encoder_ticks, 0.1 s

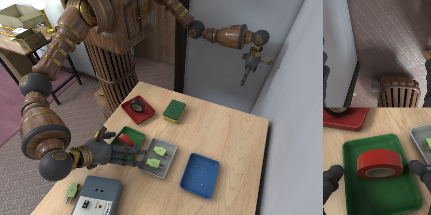R joints 11 68 67 120 -103 -11, 458 -530 844, 10 81 -57, 100 -8 5, 87, tips 0 -55 145, 23 103 128, 0 50 147, -23 103 128. L joints 48 0 54 0 -102 90, 699 238 699, 0 0 -100, 0 -100 0, 126, tips 0 76 145, 23 -74 147, 0 -74 147, -23 -74 147. Torso joints 594. Camera 787 -749 1433, -38 54 -75, 84 54 -3
2175,2820,2809,3414,878,1928,87,0,-55,145,23,103,128,0,50,147,-23,103,128,2597,2050,2661,2049,886,3073,126,0,76,145,23,-74,147,0,-74,147,-23,-74,147,594

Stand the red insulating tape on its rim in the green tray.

2154,2835,2818,3433,890,1923,86,0,-55,145,23,105,127,0,50,147,-23,105,127,2595,2048,2666,2048,883,3072,126,0,76,145,23,-74,147,0,-74,147,-23,-74,147,594
